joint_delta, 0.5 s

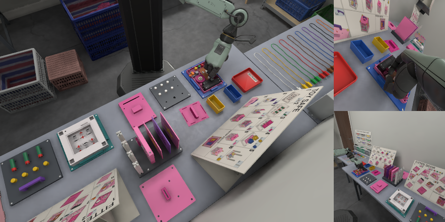R joints -59 17 62 -37 -88 107, 433 345 29, 2 1 -100, 72 -69 1, 0, tips 22 41 128, 25 66 130, 8 54 77, -13 51 68. Torso joints 819. Base. Camera 988 53 770, -45 5 -89, 9 100 1

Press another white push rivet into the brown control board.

R509460628508478375500t501507497i501494498m500501499r500500500 B500500500
